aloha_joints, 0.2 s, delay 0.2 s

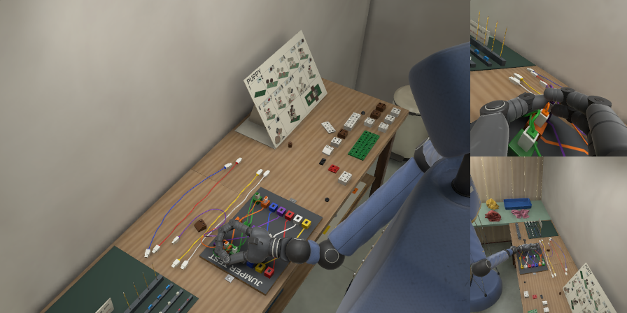R joints 30 44 -93 104 50 -16 106, 694 -82 53, 89 43 -16, 45 -79 41, 0, tips 0 -10 159, 15 1 156, -15 15 162. Torso joints 843. Base. Camera -81 654 1445, 49 -52 -69, -73 -68 -1
[0.522, 0.768, -1.630, 1.817, 0.868, -0.286, 1.851, 0.00, 0.000, -0.010, 0.159, 0.015, 0.001, 0.156, -0.015, 0.015, 0.162, 0.843, 0.000, 0.000, 0.000]

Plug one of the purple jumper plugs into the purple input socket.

[0.521, 0.770, -1.628, 1.823, 0.866, -0.291, 1.848, 0.00, 0.000, 0.005, 0.147, 0.015, -0.002, 0.153, -0.015, -0.004, 0.152, 0.843, 0.000, 0.000, 0.000]
